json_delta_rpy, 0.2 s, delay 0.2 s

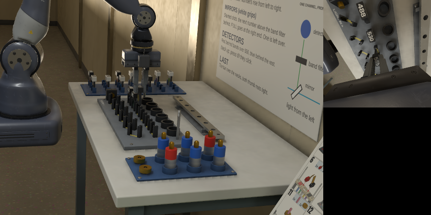R 409 -53 99, 0 0 -100, 100 0 0, 15. Base. Camera 37 -1519 505, 28 91 -29, 96 -27 6

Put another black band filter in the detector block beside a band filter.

{"arm": {"position": {"x": -0.5, "y": 0.3, "z": -15.4}, "grip": 0.00}}
